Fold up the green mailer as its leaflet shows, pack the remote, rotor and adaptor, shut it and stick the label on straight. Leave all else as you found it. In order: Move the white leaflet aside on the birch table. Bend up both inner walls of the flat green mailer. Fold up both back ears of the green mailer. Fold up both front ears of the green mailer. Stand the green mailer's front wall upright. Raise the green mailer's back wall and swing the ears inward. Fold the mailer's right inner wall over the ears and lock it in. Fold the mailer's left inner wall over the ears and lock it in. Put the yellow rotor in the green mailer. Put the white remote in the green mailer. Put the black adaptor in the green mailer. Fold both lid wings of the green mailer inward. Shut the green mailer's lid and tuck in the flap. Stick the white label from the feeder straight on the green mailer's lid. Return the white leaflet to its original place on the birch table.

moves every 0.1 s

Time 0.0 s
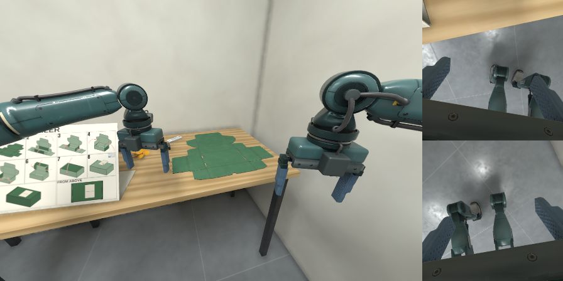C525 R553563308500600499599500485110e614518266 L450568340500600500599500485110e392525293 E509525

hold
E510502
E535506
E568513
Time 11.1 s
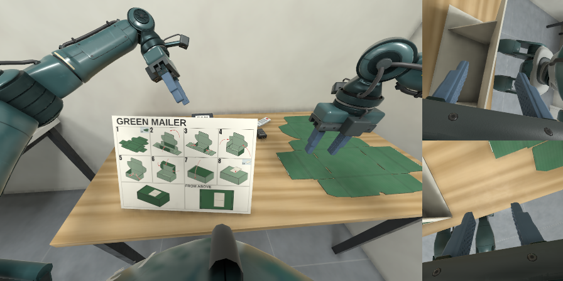C541 R573569316500600499600500494049e625523264 L480545342549575455498450414064e415528307 E504540

L499528482500501500500
L500526484
L500523486e485510494
L499521488e487506494
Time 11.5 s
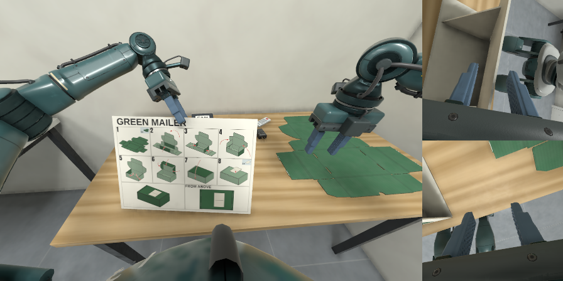C541 R573569316500600499600500494049e625524264 L480558335548575455497450413040e407534304 E504540

L499518489e490507495
L500511494
hold
L500500500
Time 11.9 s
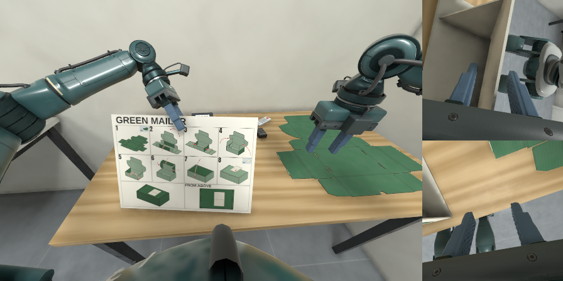C541 R573568316500600499600500494049e624523264 L480561332548575455497450414040e404535303 E504540

L500500500500500500460
hold
hold
hold
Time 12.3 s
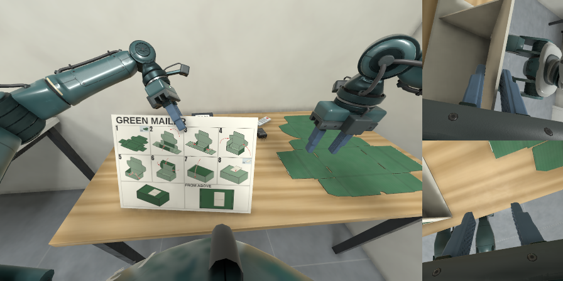C541 R573568316500600499600500494049e624523264 L480561332548575455497450414017e404535303 E504540

hold
hold
hold
hold
hold
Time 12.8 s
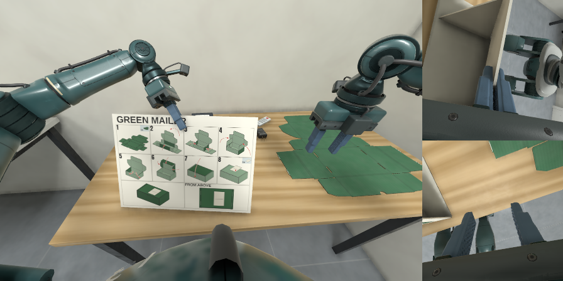C541 R573568316500600499600500494049e624523264 L480561332548575455497450413003e404535303 E504540

hold
L499489500
L495479501
L480478502500497500500
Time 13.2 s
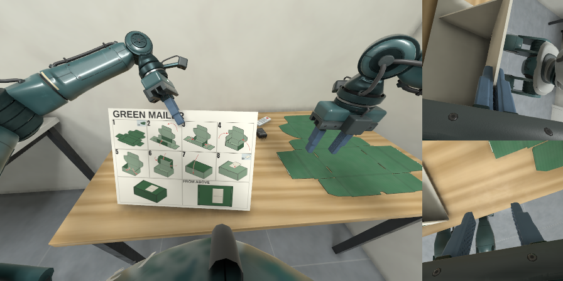C541 R572568316500600499600500494049e624523264 L478555333548575455497450413003e404533303 E504540

L464485503500494500500
L453491504500492499500e470498479
L450495504500490499500e469500477
L449498502499488500500e469501473
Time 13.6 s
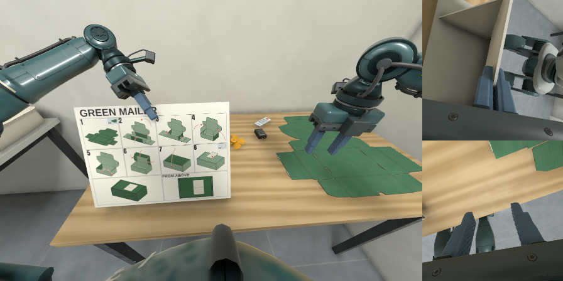C541 R573569316500600500600500494049e625523264 L460553334554575462507451413003e392534295 E504540

L449500501499485500500
L451499501500482500500
L454499502500481500500
L459499502499481500500
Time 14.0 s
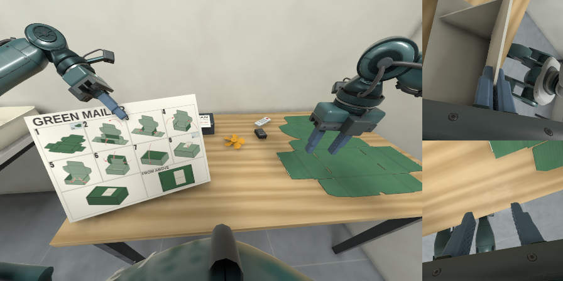C541 R573568316500600499600500494049e625523264 L437553335562575479532451419003e380535281 E504540

L464499503499480500500
L469499504499480500500
L473499505499481499500
L478500507499481499500
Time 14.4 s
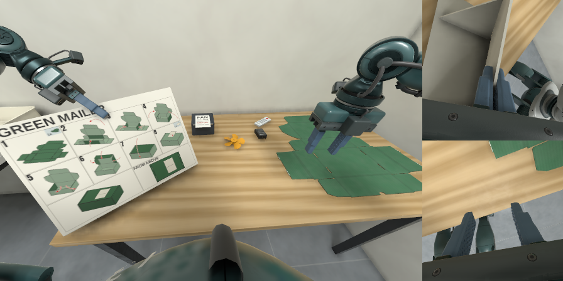C541 R573569316500600499600500494049e625523263 L423553337566575498555450433003e373537270 E504540

L480500509500480500500
L485501510500481500500
L489503511499481499500
L493505512499481499500
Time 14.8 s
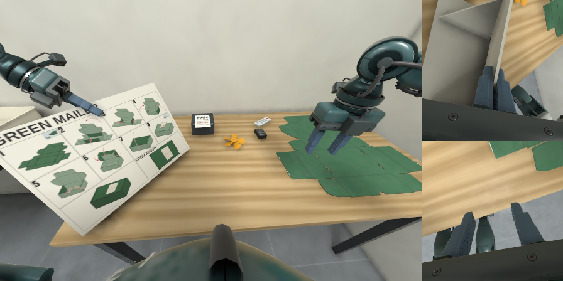C541 R573569316500600499600500494049e625523264 L417554341564575516571450450003e370538262 E504540

L495507512499481500500
L497507510499484500500
L498506508499489500500
L499507505500494499500
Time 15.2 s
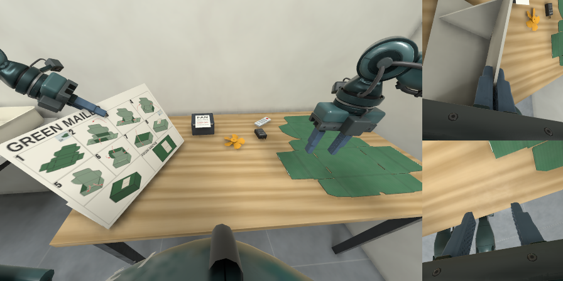C541 R573569316500600499600500494049e625523264 L416557346558575531581450469003e369539259 E504540

L499509501
L500510499
L500509500
L500505500
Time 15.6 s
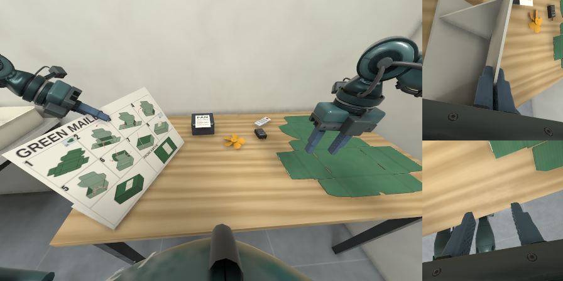C541 R572569316500600499600500494049e624523264 L416561346558575532581450470003e368539257 E504540

hold
hold
R505506509500501501490 L500502500500500500523
R511513519
R516520529500502502500 L500502500
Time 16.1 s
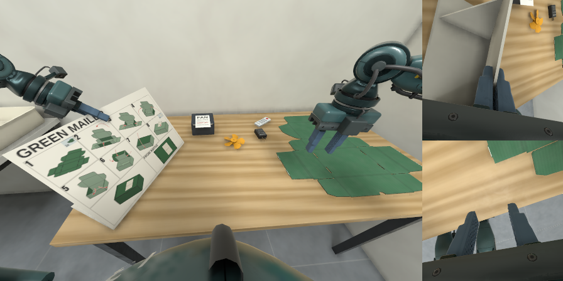C541 R575571320499600499600501493039e624525265 L416561346558575532581450469003e368539258 E504540

R519523537501503503500 L499500500
R522526540501503504500 L494491502e502495502
R522526541501503504500 L488479505500500500537
R522526540501503503500 L485469506500500500500
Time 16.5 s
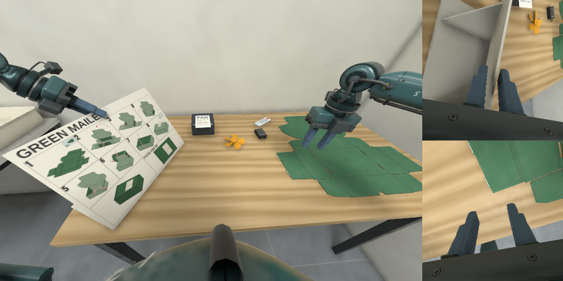C541 R584582337493600500599507489039e622529270 L413557347558575532581450470021e369538259 E504540

R521525537501503503500 L487465505499499500500
R516519529501502502500 L508468497495497504500
R511513521501501501500e491502512 L532474488490494508500
R506506511501501501500 L548481482488492510500
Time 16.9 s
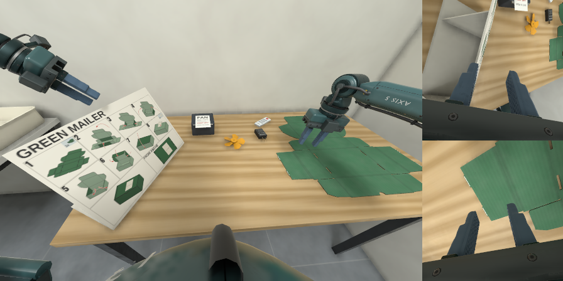C541 R591591350490600500598510486039e617533278 L416544346552580529585453477040e371534265 E504540

R502501504 L553489480487491511500
L555497479487491511500e516481525
L556503479487491511500e520478527
L555508478488490511500
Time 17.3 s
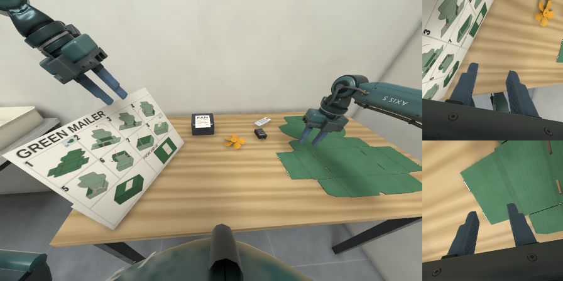C541 R591591351490599501598510485039e617533278 L440542337535592518594465497040e378526276 E504540

L555511479489490511500
L553514480489490511500
L550516481490491511500
L540514484493492509500
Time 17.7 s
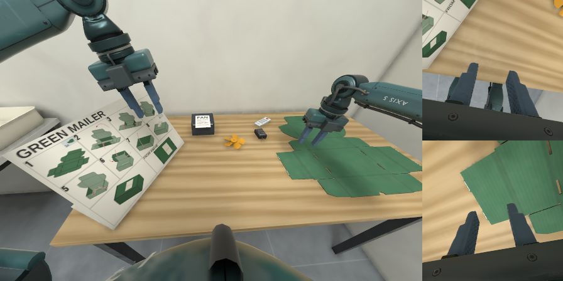C541 R591591351490599501598510485039e617533278 L463548328516599506597483516040e393518291 E504540

L528510489495494506500
L515505494
hold
L500500500500500500500
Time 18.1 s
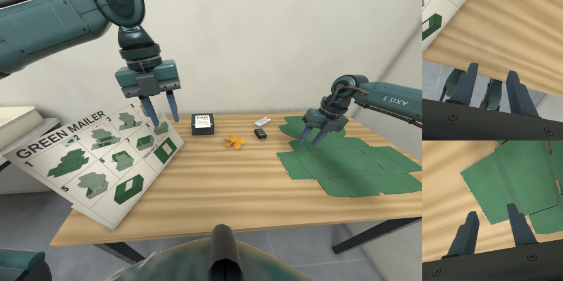C541 R591591351490599501598510485039e617533278 L471550325510599503597489522040e399516295 E504540

Le500496498
hold
hold
hold
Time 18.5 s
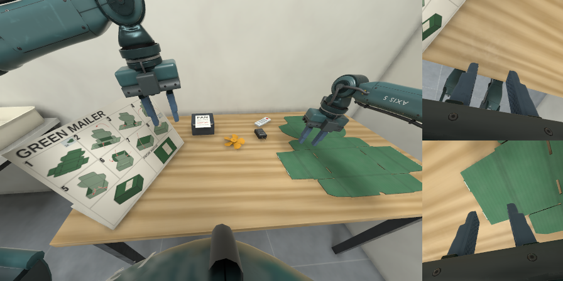C541 R591591351490599501598510485039e617533278 L471550325510599503597490522040e399515295 E504540

B500498500
B501495499
B503492498
B504489498
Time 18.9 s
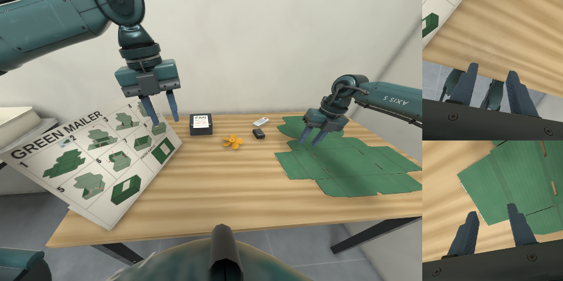C541 R591591351490599501598510485039e616533278 L471550325510599503597490522040e399515295 E504540

B504486498
B505483497
B506480496
B507478496
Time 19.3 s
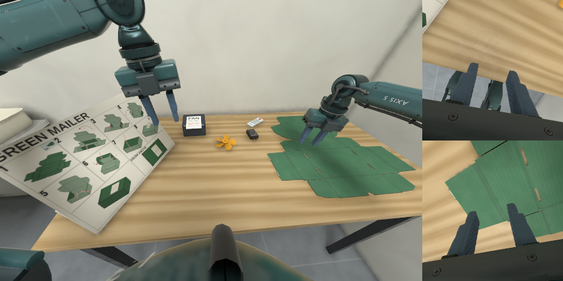C541 R591591351490599501598510485039e616532278 L471550325510599503597490522040e398515294 E504540

L500500500 B507475496
B508472495
B509470494
B510468494
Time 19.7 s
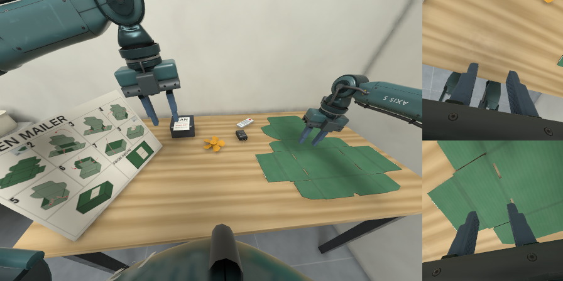C541 R591591351490599501598510485039e615532278 L471550325510599503597490522040e397515294 E504540

B510467494
B510465494
B510464493
B511463493
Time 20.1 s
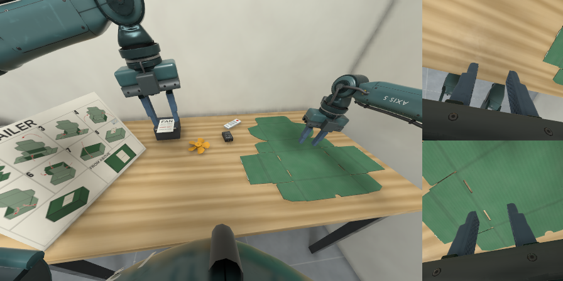C541 R591591351490599501598510485039e615533278 L471550325510599503597490522040e397515294 E504540

B511462493
B512461493
B512461493
B512461493
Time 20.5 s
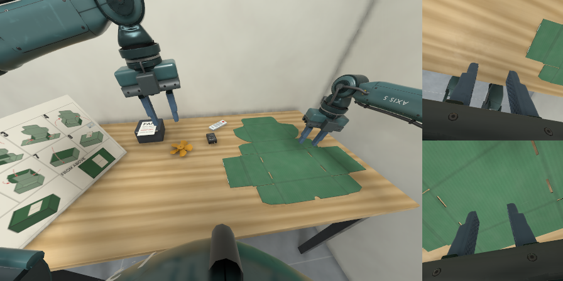C541 R591591351490599501598510485039e615533278 L471550325510599503597490522040e397515294 E504540

B511461493
B511461493
B511462493
B511464493
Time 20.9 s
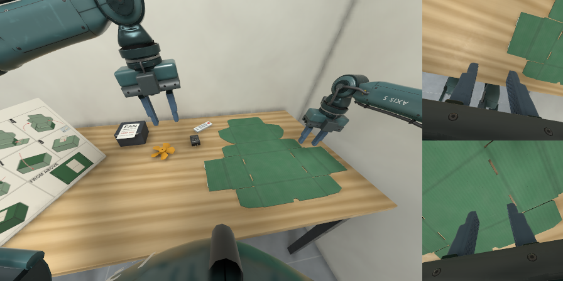C541 R591591351490599501598510485039e615533278 L471550325510599503597490522040e397515294 E504540

B510465493
B510466494
B509469494
B509471495
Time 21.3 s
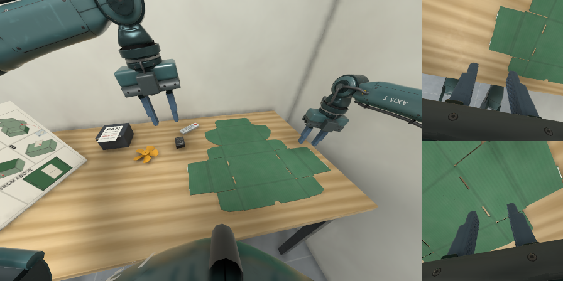C541 R591591351490599501598510485039e615533278 L471550325510599503597490522040e397515294 E504540

B508473495
B508474495
B507477496
B506480497
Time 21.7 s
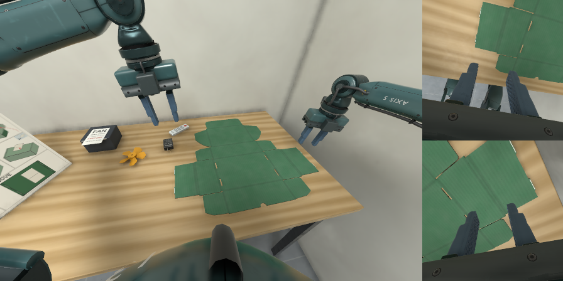C541 R591591351490599501598511485039e616533278 L471550325510599503597490522040e398515294 E504540

B505483497
B504486497
B503489498
B502492498
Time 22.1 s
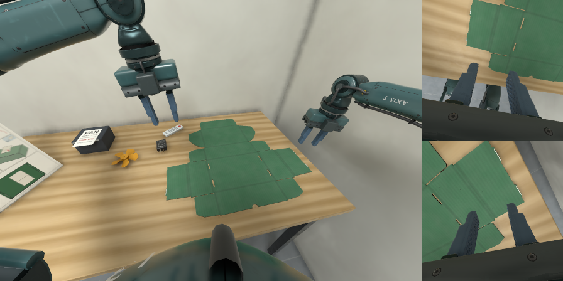C541 R591591351490599501598510485039e616533278 L471550325510599503597490522040e399515295 E504540

B502495499
hold
hold
hold
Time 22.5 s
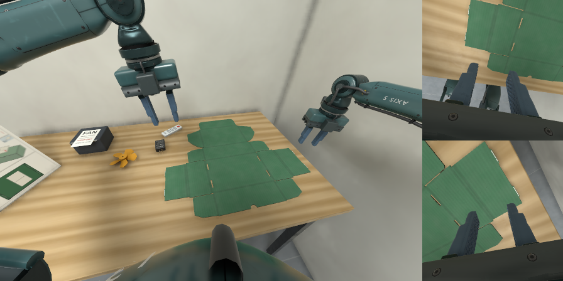C541 R591591351490599501598510485039e617533278 L471550325510599503597490522040e399515295 E504540

hold
hold
R503514504 L497514500
R507529509 L493530501
R510541514 L490546502
